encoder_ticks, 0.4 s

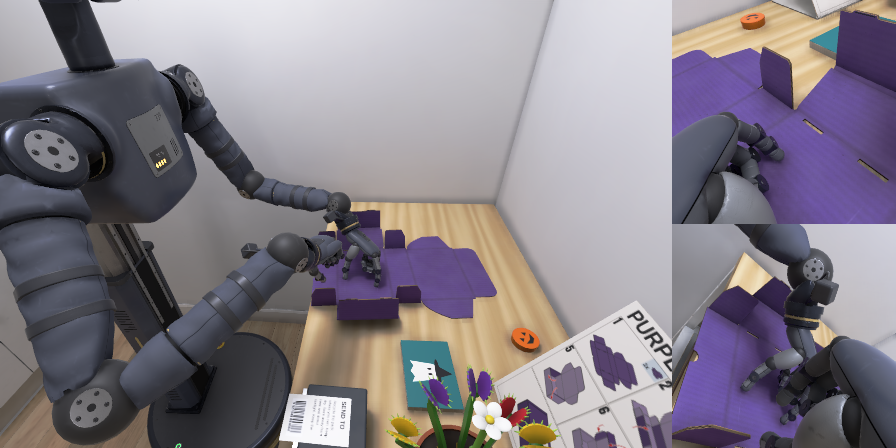R joints 26 40 -45 114 64 -54 -31, 444 -59 138, 18 17 -97, 22 95 21, 13, tips 15 27 124, 15 67 125, 6 43 74, -10 40 66, -21 39 59. L joints 17 13 -27 82 44 -53 5, 533 35 16, -15 -45 -88, -94 34 -2, 51, tips 18 -1 124, 15 -90 126, 7 -44 74, -9 -40 66, -21 -39 59. Torso joints 788. Base. Camera 520 -613 660, -6 82 -57, 100 5 -4
2347,2501,1531,3349,2775,1431,1690,13,15,27,124,15,67,125,6,43,74,-10,40,66,-21,39,59,2246,2194,1744,2981,2546,1449,2109,51,18,-1,124,15,-90,126,7,-44,74,-9,-40,66,-21,-39,59,788,0,0,2048

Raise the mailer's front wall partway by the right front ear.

2355,2501,1504,3325,2832,1437,1572,15,15,26,124,15,68,125,6,43,75,-10,40,65,-21,39,59,2236,2189,1740,2962,2546,1474,2092,36,8,-8,124,15,-91,126,7,-44,75,-10,-40,65,-21,-39,59,787,0,0,2048
